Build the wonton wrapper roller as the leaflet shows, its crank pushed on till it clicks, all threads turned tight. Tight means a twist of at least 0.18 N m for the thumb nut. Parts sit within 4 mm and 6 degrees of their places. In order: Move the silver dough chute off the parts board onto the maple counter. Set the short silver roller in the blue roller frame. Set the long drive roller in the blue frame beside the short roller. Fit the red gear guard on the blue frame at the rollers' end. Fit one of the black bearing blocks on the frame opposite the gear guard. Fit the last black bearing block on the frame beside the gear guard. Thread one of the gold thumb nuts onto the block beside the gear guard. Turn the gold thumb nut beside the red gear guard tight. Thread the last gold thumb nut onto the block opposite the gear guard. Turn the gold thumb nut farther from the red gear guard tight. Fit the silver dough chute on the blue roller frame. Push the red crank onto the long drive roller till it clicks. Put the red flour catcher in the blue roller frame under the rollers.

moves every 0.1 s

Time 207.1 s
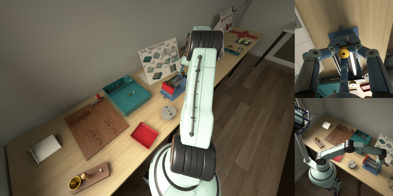C551 R570635426502600501499501400027t500479647i519510647m482511646e547545346

Ri504503500m496501500
Rt500499500i502501500
R500500500500490500500
R500500500500468500500
R500500500500451500500
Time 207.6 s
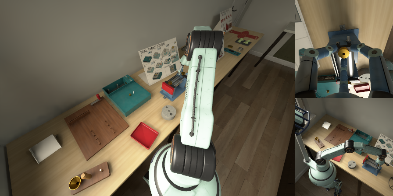C551 R570635426501600501520501402037t500474647i523513646m477513646e548545346

R500500500499446500500
R500500500499446500500
R500500500499446500500
R500500500499445500500
R500500500499444500500
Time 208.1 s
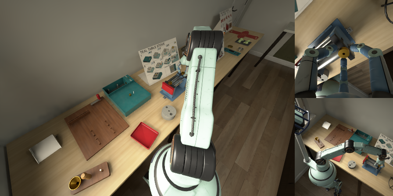C551 R570635426502600501594499466037t500474647i523513646m477513646e547545346

R500500500499444501500
R500500500499445501500
R500500500500446500500
R500500500500446500500
R500500500499445500500
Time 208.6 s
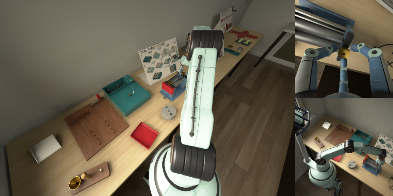C551 R570635426501600501578498563037t500474647i523513646m477513646e547545346

R500500500499445500500
R500500500499445500500
R500500500499445500500
R500500500499445500500
R500500500499446500500
